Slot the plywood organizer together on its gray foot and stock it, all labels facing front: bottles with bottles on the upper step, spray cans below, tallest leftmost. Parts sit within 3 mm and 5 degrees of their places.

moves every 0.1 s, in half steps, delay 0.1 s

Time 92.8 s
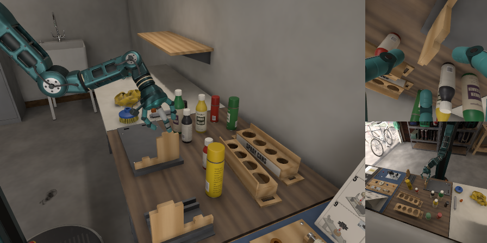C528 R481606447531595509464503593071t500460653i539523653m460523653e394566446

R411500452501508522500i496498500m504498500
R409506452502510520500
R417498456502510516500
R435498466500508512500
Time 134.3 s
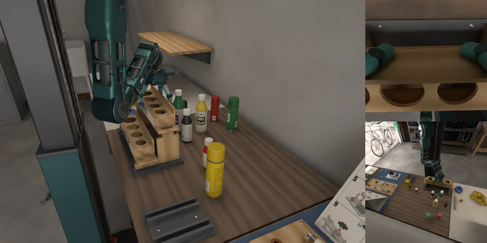C528 R473605487501600500486500401099t500447653i549528653m444532655e447575414

R502510500
R500510500
R500512500
R500514500
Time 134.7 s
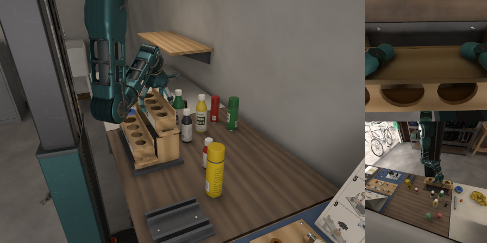C528 R474609487501600500486500401099t500447653i549528653m444532655e447574413

R500516500
R500516498
R500508500
hold
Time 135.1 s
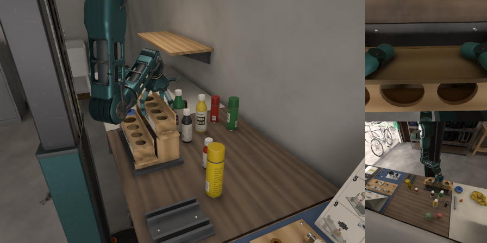C528 R474612487501600500486500401099t500447653i549528653m444532655e446574412

hold
R500504500t500495500i503501500m510494501
Rt500500501i500500501m500500501
Rt500499500i501500500m499500500
R500502500t500501500i501500500m499501500
R498498500t500499500i501501500m499501500
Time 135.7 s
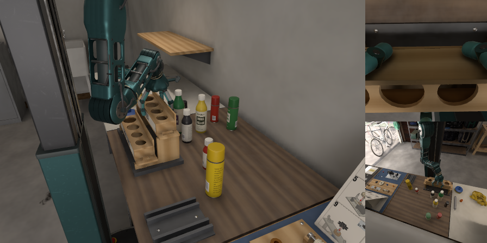C528 R474612487501600500486500401103t500445653i550529654m443533655e446574412

R498492498t500498500i502501500m498501501
R500472500500500498500t500486499i510506499m490506499
R500450500498500498500t500477498i517510498m488507498
R503430504494494499500t500477499i516509499m489506498
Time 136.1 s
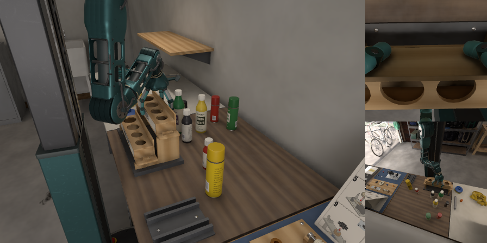C528 R474609487502600500486500401111t500441653i553531653m439535655e447574412

R511426514485484497500t500492500i508505499
R530446547476458482500t500499501i502501500m497502499
R547470580473430467500
R553478597474416460500
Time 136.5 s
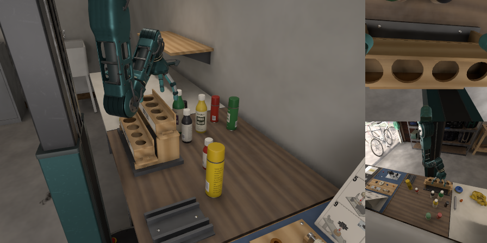C528 R477596491509599491501491400142t500423652i568539652m428541653e454576430

R547478599480414461500m501500500
R535482593484412462500m502499500
R529490582484412462500m503498500
R523500573484410462500m503498500
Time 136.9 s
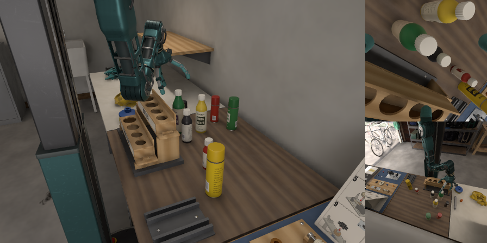C528 R488591512544589492554466423142t500422653i567539652m429541653e459573452

R518508566485410464500m503498499
R512516559485410466500
R509522553483410467500
R505524546483412467500
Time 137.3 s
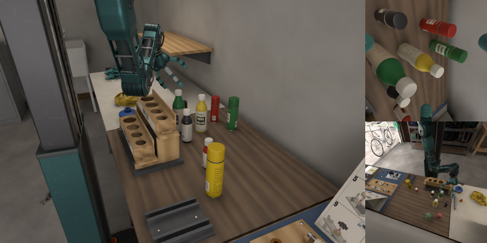C528 R492592528564575520577441476138t500422653i567539652m433539653e459572456

R502522540481414469500
R504518538479416469500
R508514537479418469500
R509510535478420470500
